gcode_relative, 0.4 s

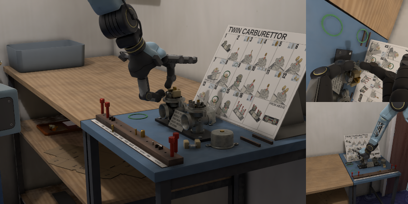R 775 211 893, 61 4 -79, 79 6 61, 12, tips 0 -19 158, 30 125 157, 0 17 160, -30 125 157. Base. Camera -172 -953 1232, 59 77 -24, 79 -62 -3

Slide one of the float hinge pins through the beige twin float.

G91 G1 X1.0 Y-1.0 Z0.7 A0.2 B1.3 C1.0 S12.2
